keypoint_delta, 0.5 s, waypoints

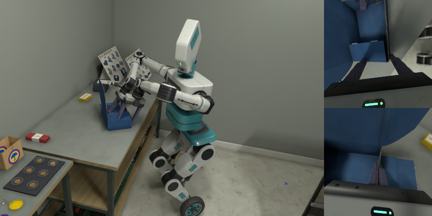R -300 843 1516, -54 82 -19, -33 0 94, 2. L -159 788 1334, -36 93 -3, 86 34 39, 90. Base. Camera 1663, 4 46 89, 100 -9 0

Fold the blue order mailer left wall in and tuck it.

R493498498506505506509505498 L488525506518499485519513494 B500500500
